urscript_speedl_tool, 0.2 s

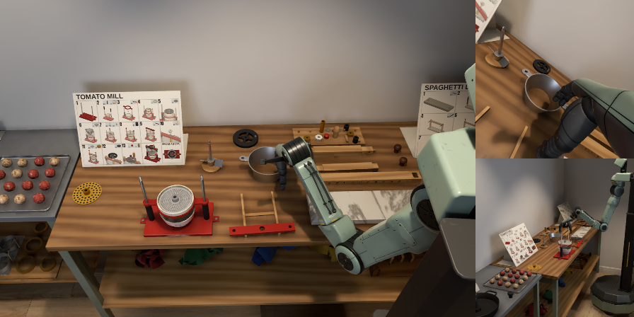R 142 1037 940, 0 100 0, 1 0 100, 102, tips 19 -4 149, 31 117 150, 9 116 150, -14 49 79. Base. Camera 1948, -1 72 70, 100 2 0

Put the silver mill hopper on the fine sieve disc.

speedl(in_tool([0.089, 0.199, 0.028, -0.04, -0.03, 0.07]), a=5)
rq_move(0)
set_thumb([0.000, -0.026, -0.005])
set_index([0.004, 0.023, -0.005])
set_middle([0.000, 0.025, 0.000])
set_ring([0.000, 0.000, 0.000])
set_base([0.000, 0.000, 0.00])
